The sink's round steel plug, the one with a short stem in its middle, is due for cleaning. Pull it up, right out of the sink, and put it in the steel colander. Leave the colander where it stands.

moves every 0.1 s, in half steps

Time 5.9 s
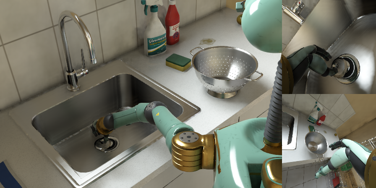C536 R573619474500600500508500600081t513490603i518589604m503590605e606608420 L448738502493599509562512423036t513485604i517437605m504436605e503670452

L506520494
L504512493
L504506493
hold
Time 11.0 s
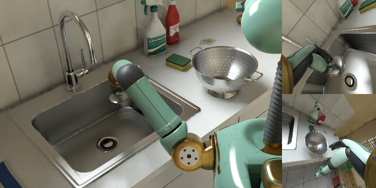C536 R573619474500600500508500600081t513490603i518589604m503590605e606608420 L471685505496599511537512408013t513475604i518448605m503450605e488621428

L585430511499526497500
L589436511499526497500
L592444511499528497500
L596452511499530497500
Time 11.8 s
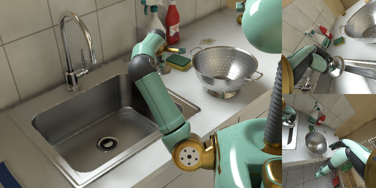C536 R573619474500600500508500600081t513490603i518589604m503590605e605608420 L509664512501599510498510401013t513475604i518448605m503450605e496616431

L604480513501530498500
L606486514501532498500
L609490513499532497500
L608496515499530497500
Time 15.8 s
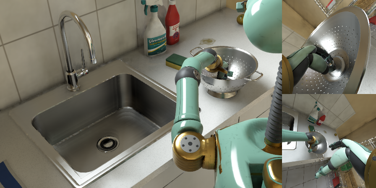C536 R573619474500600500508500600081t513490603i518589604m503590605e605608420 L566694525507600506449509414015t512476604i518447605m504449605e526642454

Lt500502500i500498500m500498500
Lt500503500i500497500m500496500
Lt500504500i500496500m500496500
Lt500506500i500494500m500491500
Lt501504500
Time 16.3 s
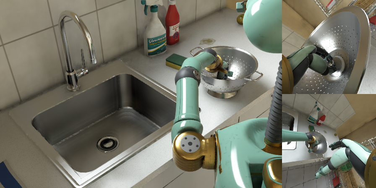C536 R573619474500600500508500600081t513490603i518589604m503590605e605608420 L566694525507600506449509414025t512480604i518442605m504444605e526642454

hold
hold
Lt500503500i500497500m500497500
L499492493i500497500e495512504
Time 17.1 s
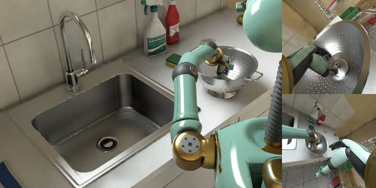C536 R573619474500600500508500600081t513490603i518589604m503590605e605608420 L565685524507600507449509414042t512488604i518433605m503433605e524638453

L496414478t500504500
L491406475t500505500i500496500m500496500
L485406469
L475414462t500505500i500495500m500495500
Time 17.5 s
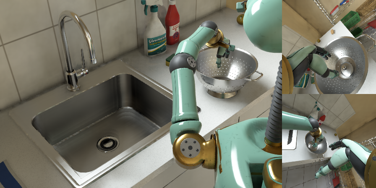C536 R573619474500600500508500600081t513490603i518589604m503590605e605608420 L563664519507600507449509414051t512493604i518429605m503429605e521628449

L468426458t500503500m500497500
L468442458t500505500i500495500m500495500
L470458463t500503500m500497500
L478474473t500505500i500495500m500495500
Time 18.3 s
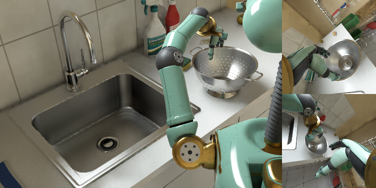C536 R573619474500600500508500600081t513490603i518589604m503590605e605608420 L555651510507600506449509414067t512500604i518421605m503421605e512618440

hold
hold
hold
hold
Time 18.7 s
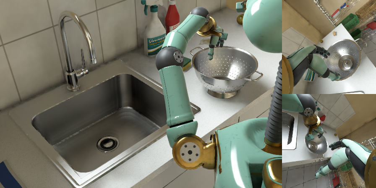C536 R573619474500600500508500600081t513490603i518589604m503590605e605608420 L555651510507600506449509414067t512500604i518421605m503421605e512618440

L502500496
hold
hold
L502500496
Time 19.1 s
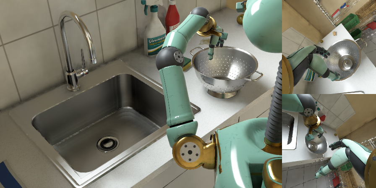C536 R573619474500600500508500600081t513490603i518589604m503590605e605608420 L555651510507600506449509414067t512500604i518421605m503421605e512618440

hold
hold
hold
hold
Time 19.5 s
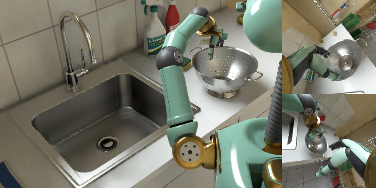C536 R573619474500600500508500600081t513490603i518589604m503590605e605608420 L555651510507600506449509414067t512500604i518421605m503421605e512618440

done
